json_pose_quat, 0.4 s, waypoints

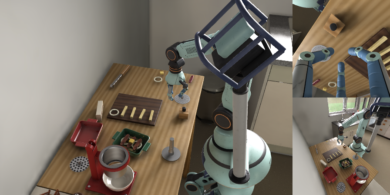R 236 -109 105, -2 1 -100, 98 20 -1, 38, tips 0 -27 146, 23 14 147, -23 13 146. Base. Camera 73 1110 1122, 19 -74 -64, -97 -24 -1
{"arm": {"position": [0.236, -0.109, 0.105], "rotation": [0.011, -0.631, -0.776, 0.001], "gripper": 0.038, "thumb": [0.000, -0.027, 0.146], "index": [0.023, 0.014, 0.147], "middle": [-0.023, 0.013, 0.146]}, "base": [0.000, 0.000, 0.000]}

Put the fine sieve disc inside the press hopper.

{"arm": {"position": [0.207, -0.206, 0.062], "rotation": [0.007, -0.627, -0.779, -0.003], "middle": [-0.023, 0.013, 0.147]}}
